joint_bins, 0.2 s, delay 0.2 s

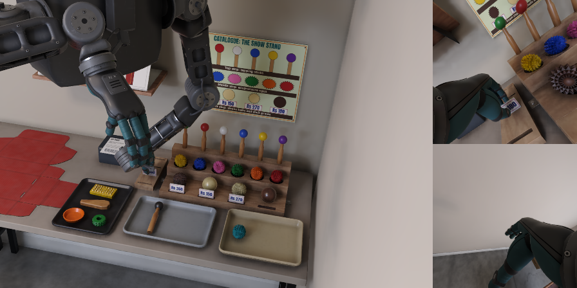R joints 94 68 -76 139 -110 89 -110, 422 -201 668, 0 0 -100, 100 0 0, 96, tips 15 -12 123, 21 106 124, 4 106 125, -13 107 122. L joints 1 22 -118 67 -141 80 45, -192 294 51, -18 26 -95, 54 -78 -32, 14, tips 14 -38 125, 21 -67 125, 4 -67 125, -10 -40 66. Torso joints 660. Base. Camera 1092 -641 1170, -60 60 -53, 68 73 7

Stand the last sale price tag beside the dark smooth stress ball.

128 128 128 128 128 128 128 255 128 128 128 128 128 128 128 128 128 128 128 128 128 128 128 128 128 128 128 37 128 128 128 128 128 128 128 128 128 128 128 128 128 128 128 128
